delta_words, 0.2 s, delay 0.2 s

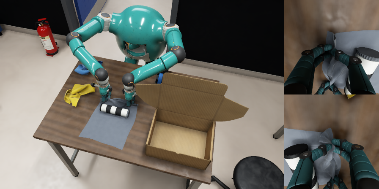R -214 1171 838, 1 100 3, 24 -3 97, 0, tips 0 -7 141, 12 8 143, -12 8 143. L -63 1170 800, 1 100 3, -25 3 -97, 0, tips 0 5 143, 12 -6 144, -12 -8 144. Base. Camera 1184, 1 80 60, 100 -1 0

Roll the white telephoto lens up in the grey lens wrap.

R left 1 down 5 near 2 tipaway 0 open 13t500492504i500507503m500507503 L down 4 near 1 tipaway 0t500482489i500514493m500516493 B500500500
